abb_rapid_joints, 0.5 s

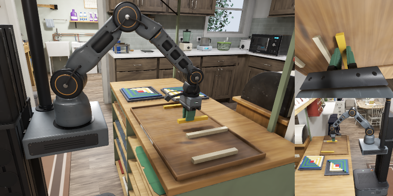R joints 13 37 98 0 45 -11, 546 -107 64, 0 0 -100, 4 100 0, 17. Torso joints 512. Base. Camera 103 -757 435, 33 88 -35, 94 -35 2
MoveAbsJ [12.8,36.5,97.5,0.2,45.3,-10.5], vmax, fine, tool0;
g_MoveTo 16.6;
Set_torso [511.5];
Set_base [0.0,0.0,0.0];

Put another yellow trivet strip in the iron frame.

MoveAbsJ [-2.0,31.8,103.9,0.1,43.7,4.3], vmax, fine, tool0;
g_MoveTo 0.0;
